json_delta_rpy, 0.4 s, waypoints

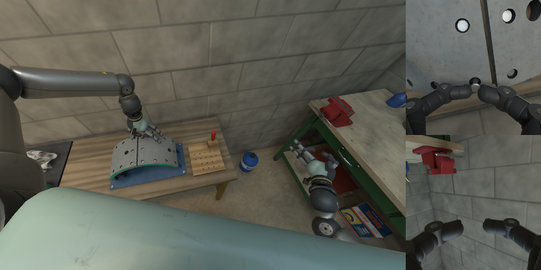R 501 -423 1087, 95 -26 -15, 26 97 -1, 21, tips 0 -20 129, 23 101 131, 0 18 131, -23 103 129. L 484 392 1008, -6 10 -99, -11 99 11, 5, tips 0 14 129, 23 -91 138, 0 -9 131, -23 -90 138. Base. Head 10 56. Camera 124 12 1648, 55 10 -83, 17 -98 0

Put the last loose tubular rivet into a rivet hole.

{"right": {"position": {"x": 0.0, "y": 0.0, "z": -0.1}, "thumb": {"thumb_x": 0.0, "thumb_y": 0.1, "thumb_z": 0.0}, "index": {"index_x": 0.0, "index_y": 1.9, "index_z": -1.6}, "middle": {"middle_x": 0.0, "middle_y": -0.4, "middle_z": 0.0}}, "left": {"position": {"x": -0.9, "y": 0.2, "z": -9.6}, "grip": 0.00, "thumb": {"thumb_x": 0.0, "thumb_y": -2.0, "thumb_z": -1.0}, "index": {"index_x": 0.0, "index_y": 0.3, "index_z": 0.4}, "middle": {"middle_x": 0.0, "middle_y": 3.6, "middle_z": -2.0}, "ring": {"ring_x": 0.0, "ring_y": -0.1, "ring_z": -0.1}}, "base": {"forward": 0.0, "left": -0.1, "turn_left": 0.0}}
